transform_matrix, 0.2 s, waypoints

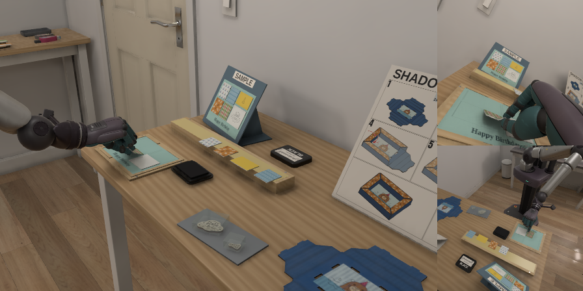R 469 381 35, 52 26 -81, 81 14 57, 0, tips 15 38 125, 17 50 125, 6 44 67, -10 41 60, -22 41 55. Base. Camera 421 -691 533, 22 88 -43, 97 -26 -2
matrix: -0.259 0.811 0.524 0.469 0.956 0.137 0.259 0.381 0.138 0.568 -0.811 0.035; gripper: 0.000; thumb: 0.015 0.038 0.125; index: 0.017 0.050 0.125; middle: 0.006 0.044 0.067; ring: -0.010 0.041 0.060; little: -0.022 0.041 0.055
base: 0.000 0.000 0.000

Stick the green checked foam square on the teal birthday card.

matrix: -0.254 0.833 0.492 0.468 0.958 0.147 0.246 0.380 0.133 0.534 -0.835 0.032; thumb: 0.018 0.044 0.123; index: 0.018 0.046 0.124; middle: 0.006 0.043 0.067; ring: -0.010 0.041 0.061
